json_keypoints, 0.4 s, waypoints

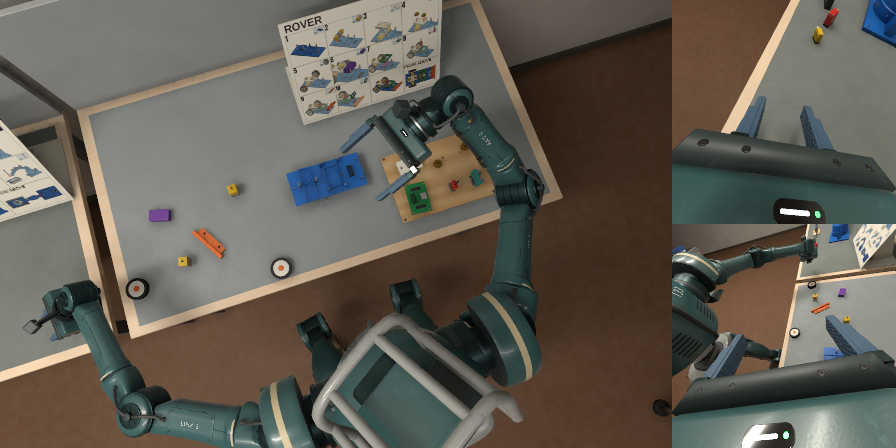R 442 -100 1188, -20 88 -43, 98 19 -6, 110. L 460 732 879, -6 77 -64, 100 8 0, 50. Base. Camera 237 51 2008, 16 -7 -99, -40 -92 0
{"right": {"points": [466.1, -206.0, 1239.1, 378.3, -112.9, 1191.7, 505.6, -87.6, 1183.9]}, "left": {"points": [467.7, 640.3, 955.6, 494.7, 734.9, 878.7, 425.4, 729.3, 878.9]}, "base": [0.0, 0.0, 0.000]}

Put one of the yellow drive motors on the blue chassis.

{"right": {"points": [464.8, -206.7, 1239.5, 377.3, -113.4, 1192.0, 504.6, -88.2, 1184.5]}, "left": {"points": [467.1, 639.6, 956.5, 494.1, 734.4, 879.7, 424.8, 728.8, 879.9]}, "base": [61.8, 34.6, 0.092]}
